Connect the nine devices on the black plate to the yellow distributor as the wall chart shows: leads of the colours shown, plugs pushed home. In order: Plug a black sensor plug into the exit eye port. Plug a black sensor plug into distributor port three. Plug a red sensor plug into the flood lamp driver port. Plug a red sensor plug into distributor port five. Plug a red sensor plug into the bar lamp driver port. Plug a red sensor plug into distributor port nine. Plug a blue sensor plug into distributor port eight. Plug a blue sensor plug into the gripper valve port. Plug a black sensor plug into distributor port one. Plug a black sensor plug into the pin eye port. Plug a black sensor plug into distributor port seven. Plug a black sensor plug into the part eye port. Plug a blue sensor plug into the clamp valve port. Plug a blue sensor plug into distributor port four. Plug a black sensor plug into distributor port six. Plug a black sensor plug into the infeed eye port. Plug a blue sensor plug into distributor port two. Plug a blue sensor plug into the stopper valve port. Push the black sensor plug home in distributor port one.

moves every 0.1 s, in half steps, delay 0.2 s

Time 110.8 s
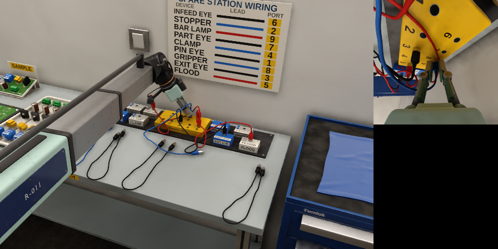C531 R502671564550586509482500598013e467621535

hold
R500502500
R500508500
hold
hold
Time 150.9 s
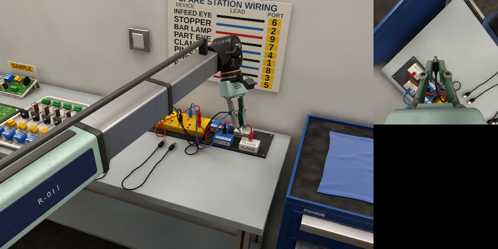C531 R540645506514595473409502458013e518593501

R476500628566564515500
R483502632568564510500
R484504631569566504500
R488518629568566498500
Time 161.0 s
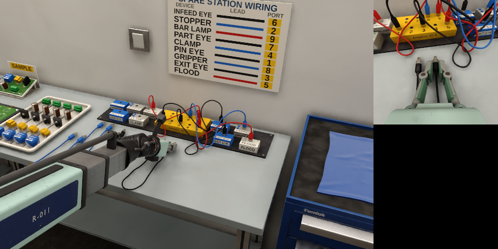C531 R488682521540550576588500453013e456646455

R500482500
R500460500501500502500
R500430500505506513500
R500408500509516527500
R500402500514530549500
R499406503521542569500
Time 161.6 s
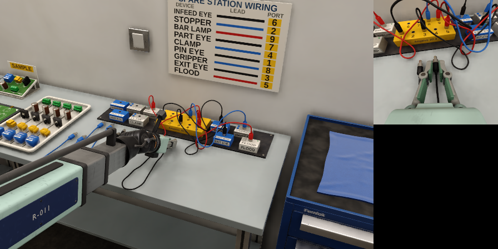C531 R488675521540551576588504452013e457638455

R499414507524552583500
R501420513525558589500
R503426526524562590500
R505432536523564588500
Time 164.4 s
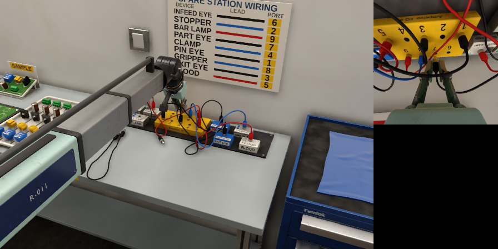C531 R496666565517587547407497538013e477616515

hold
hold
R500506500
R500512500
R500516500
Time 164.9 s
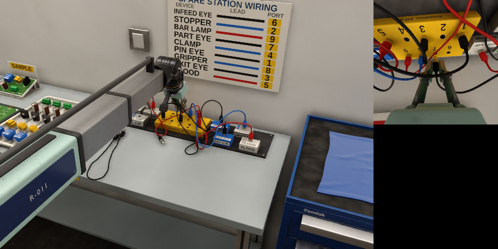C531 R496666565517587547407498538013e477616515

R500518500
R500520500500502500500
R500524500
R498526501
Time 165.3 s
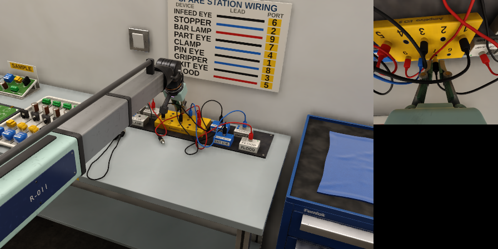C531 R496669565517587547407498538013e477618515

R500528500
R500528500
R501528502
hold
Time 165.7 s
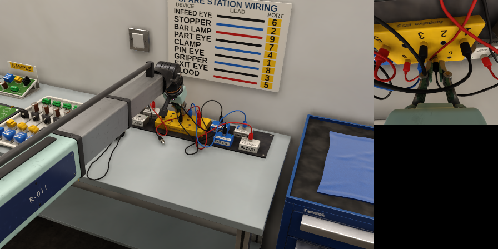C531 R496671565518586548408498538013e477621515

hold
R501510502
R501502502
R501498502
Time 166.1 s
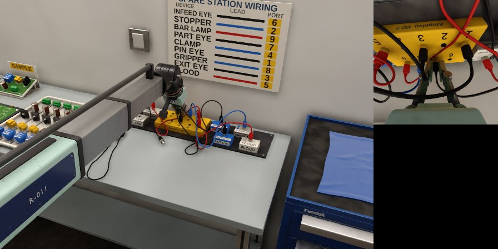C531 R496672565518586548408498538013e477621515

R500494500
hold
R500494500
R500500500
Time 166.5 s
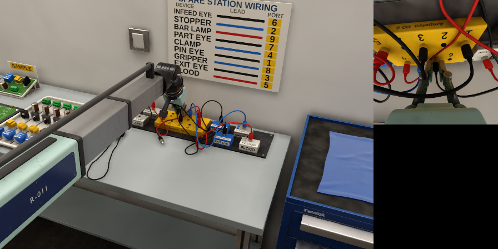C531 R496672565517587547408498538013e477621516

R500506500
hold
hold
hold
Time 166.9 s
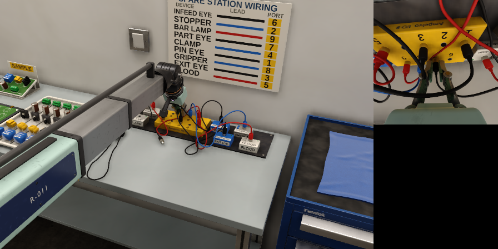C531 R496672565517587547408498538013e477621516

R500506500500500500514
hold
hold
hold
hold
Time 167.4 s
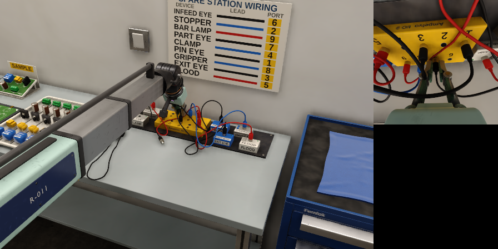C531 R496672565517587547408498538019e477621515

hold
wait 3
R498486497
R498466492
R495434482
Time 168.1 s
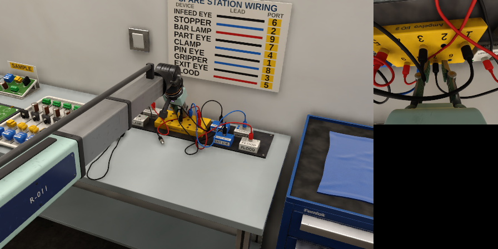C531 R496672565517587547408498538027e477621515

R490408474497498502500
R482398460482486505500
R473402449466474510500
R462424437447460512500
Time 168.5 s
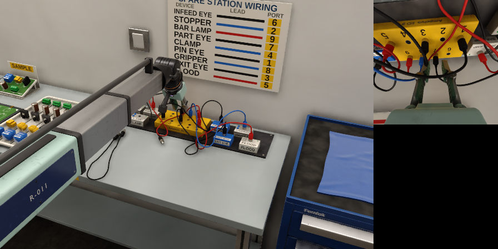C531 R495662563517587546407498538027e476610513

R453448425433452512500
R447476419425446510500
R446498418422444505500
R448524421419442500500
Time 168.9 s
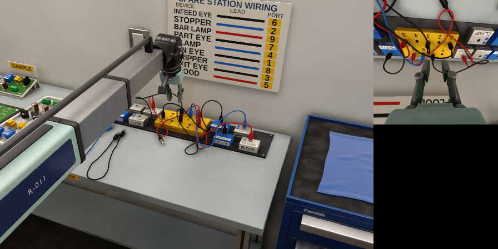C531 R489650552504597523402500518027e477596517

R455546429419442495500
R467562445423446491500
R478572462431452488500
R487574477447462488500
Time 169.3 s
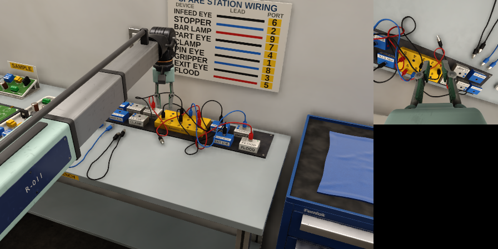C531 R481654540504598481401501486027e470601529

R493570488463474491500
R496556493
R498538497
R499522498
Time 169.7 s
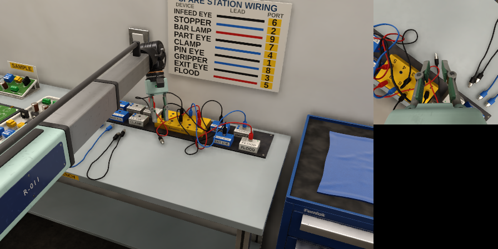C531 R479665536515589457406500467027e463615537

hold
hold
hold
hold
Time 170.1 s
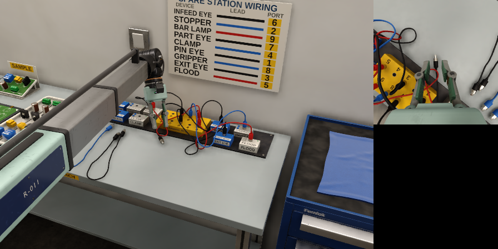C531 R478669536517588455406500465027e463618538

R500510500
R500522500499498498500
R500536500
R500546500497498499500
R500550500497498499500
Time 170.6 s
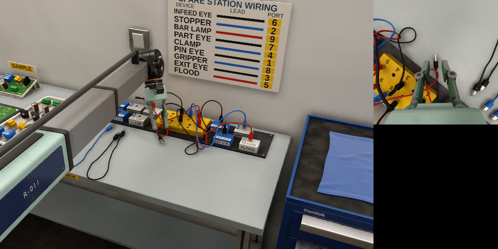C531 R478671536517587455406500465027e462621538

R500548500
R500540500
R500530500
hold
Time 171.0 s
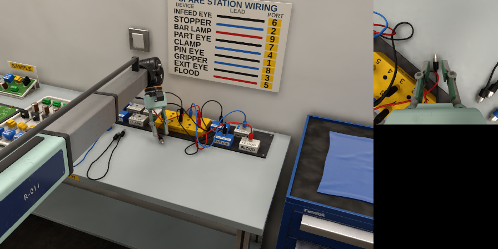C531 R478678536518587454407500464027e462628538

hold
hold
R500502500
hold
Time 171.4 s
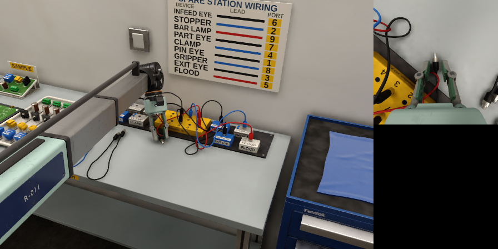C531 R478681536518587454407500464027e462630538

hold
R500500500500500500472
hold
hold
hold
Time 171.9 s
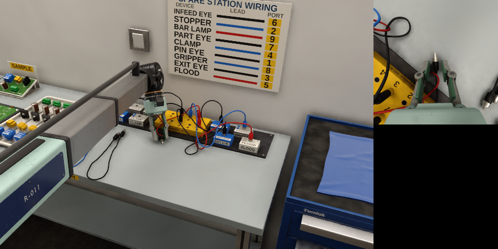C531 R478682536518587454407500464027e462630538

hold
hold
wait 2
R494482497
R487462494
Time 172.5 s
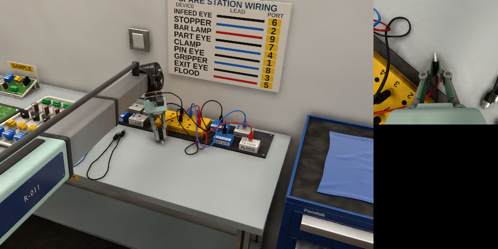C531 R478682536518587454407500464013e462630538

R478432490506498503500
R469408486516498507500
R461390483536498514500
R452380484554496522500
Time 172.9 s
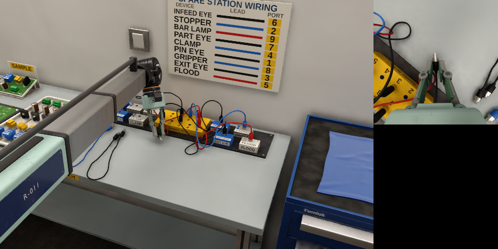C531 R476673535517588456407500463013e460621535

R440382488567496529500
R426392496573494532500
R409418515576494533500
R396444536577494534500
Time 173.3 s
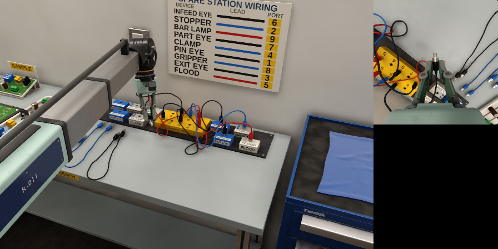C531 R467655533505599487408500461013e457600516

R397468565578496536500
R405480593578496536500
R422488613579496538500
R434496623577494539500
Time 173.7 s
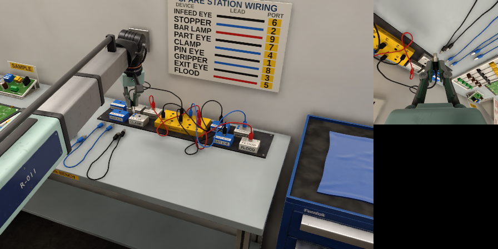C531 R451648541487595528409500458013e452595501

R445512626577494539500
R453530621575494538500
R463560601565498534500
R474584577552500528500
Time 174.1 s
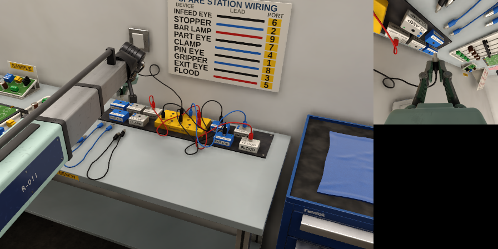C531 R441648560467571562411499454013e453608501

R485594547533500518500
R493588525
R499568510
R500546504503500501500
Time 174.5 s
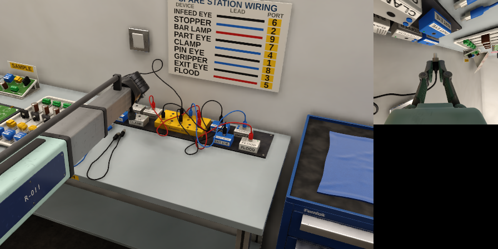C531 R437661570459550576411499453013e454629503

hold
R500512500
hold
hold
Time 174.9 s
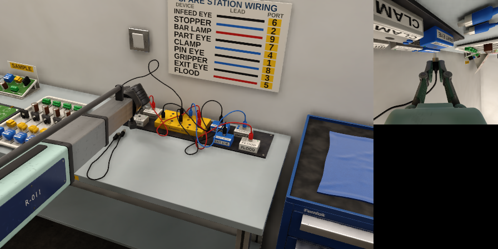C531 R437667571459549577411499453013e454635503

hold
hold
hold
hold
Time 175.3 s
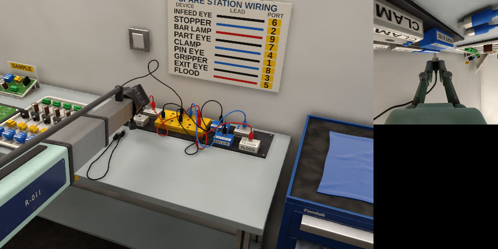C531 R437667571459549577411499453013e454635503

hold
hold
hold
hold
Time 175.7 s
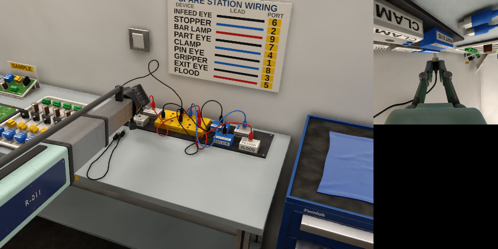C531 R437667571459549577411499453013e454635503

R500506500
R500512500
R500518500
R500518500
R500518500
R500516500
